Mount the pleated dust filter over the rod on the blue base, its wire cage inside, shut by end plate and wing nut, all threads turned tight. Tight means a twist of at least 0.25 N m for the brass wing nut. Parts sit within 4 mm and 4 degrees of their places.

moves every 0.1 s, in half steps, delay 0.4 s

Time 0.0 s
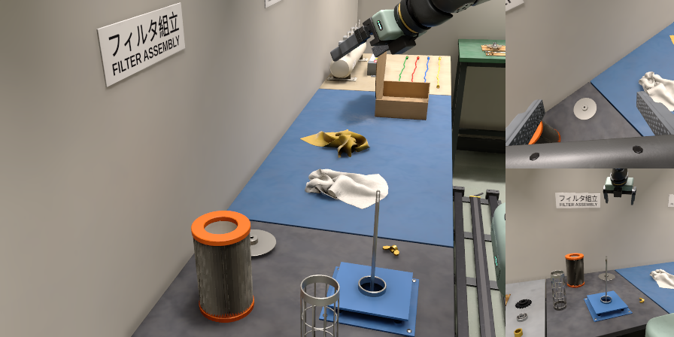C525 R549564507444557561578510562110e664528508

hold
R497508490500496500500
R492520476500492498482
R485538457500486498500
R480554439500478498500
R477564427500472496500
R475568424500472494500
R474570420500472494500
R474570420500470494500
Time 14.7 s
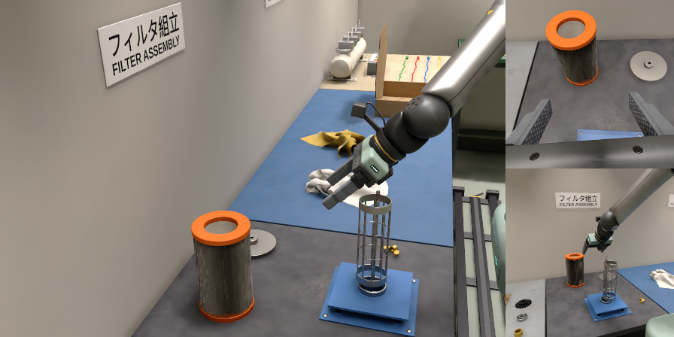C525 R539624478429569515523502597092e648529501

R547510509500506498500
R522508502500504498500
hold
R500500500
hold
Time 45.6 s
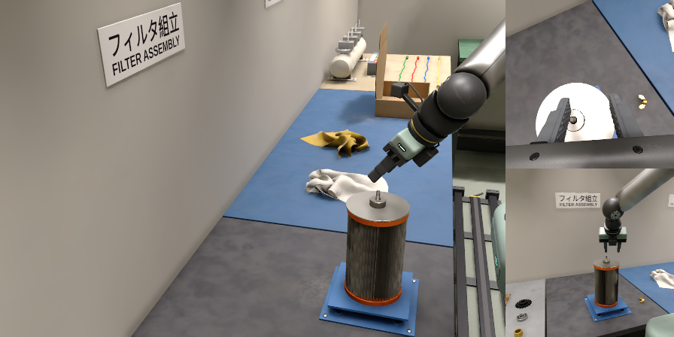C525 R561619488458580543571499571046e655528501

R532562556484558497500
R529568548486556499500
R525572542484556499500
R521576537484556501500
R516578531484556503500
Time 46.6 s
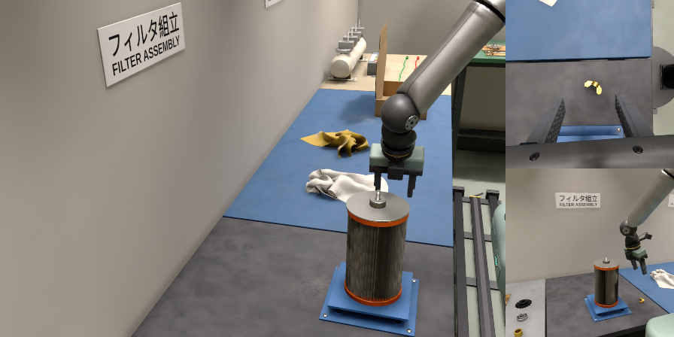C525 R578653520512595529593500464060e632532510

R500544500494528506500e467516520
R500524500496516504500
hold
R500500500
R498500500500500500500
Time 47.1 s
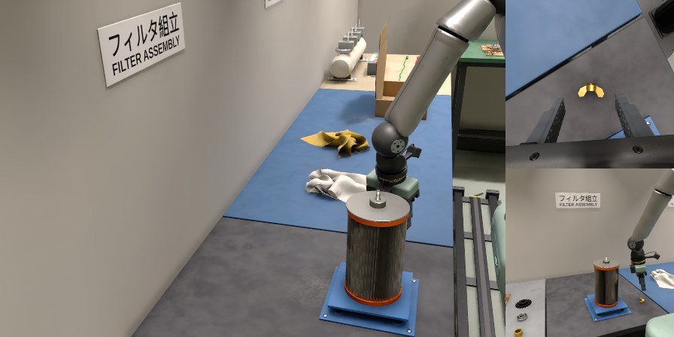C525 R579671522514598514569500428060e620537516

hold
R500508500
R502524500
R502540500
R500550498
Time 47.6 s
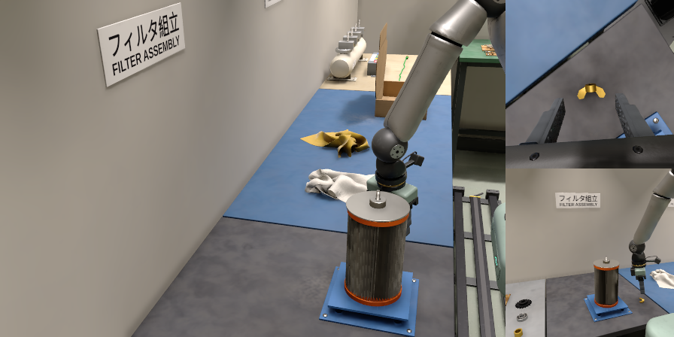C525 R579674522513598511564500423060e617539517

R500548498500502500500
R500538498
R500528500
R498524500
R500518500
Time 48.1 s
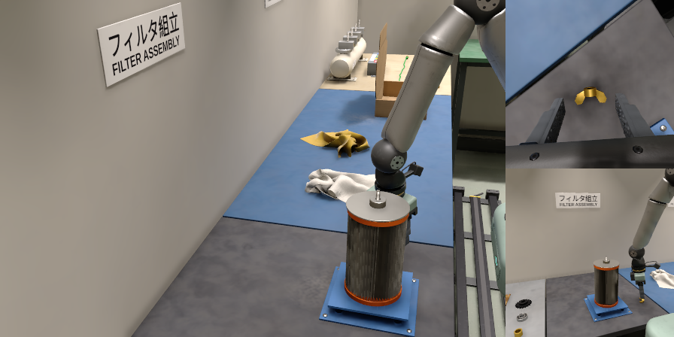C525 R579684522514598511564500423060e608544517

R500508500
hold
hold
R500500500500500500476
hold
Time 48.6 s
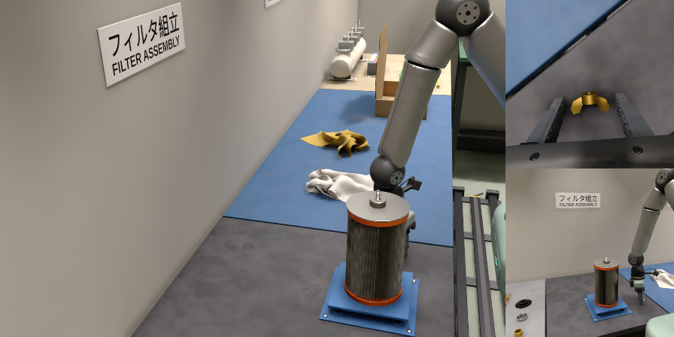C525 R579691522513598511563500422060e602548517

hold
hold
hold
hold
R500480500
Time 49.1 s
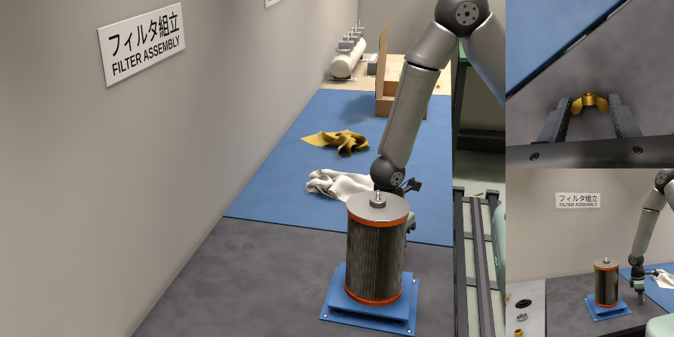C525 R579691522513598511563500422045e602548517

R500460500498498502500
R498440502489496513500
R498424502479494522500
R498416502474492528500e620448526
R496416498472490530500e619456506
R491416493470490530500e607464488
R491414489470490530500e592472471
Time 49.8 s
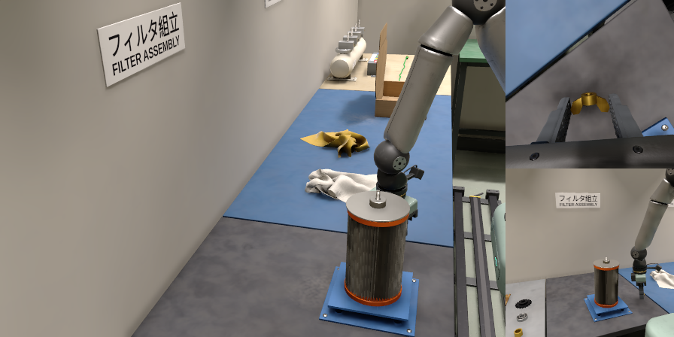C525 R579678522504600504565500424045e618539521

R487412483468488532500e575480455
R482408471466488532500
R475402460462488535500
R472402450460486535500
R468408442458486535500
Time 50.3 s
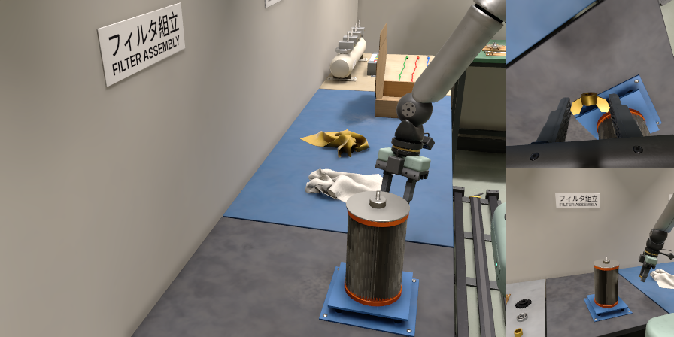C525 R577654520477594475572500431045e646530516

R465416430456488533500
R462424420456488531500
R462434414456486531500
R462446410456486529500
R462462410458488527500
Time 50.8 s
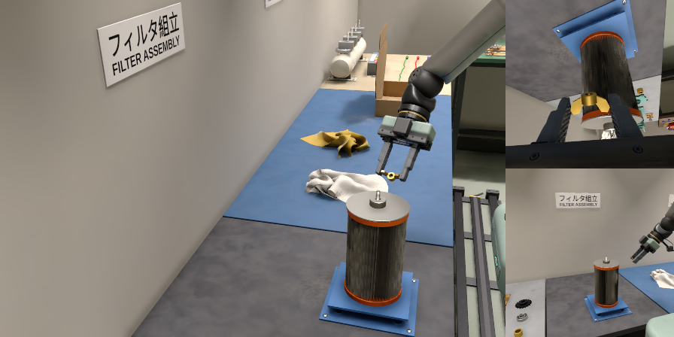C525 R570629505455568441580500440045e654528506

R464478420462490523500
R474496440469492516500
R485512461479494510500e444522564
R495524480490496505500
R500526496
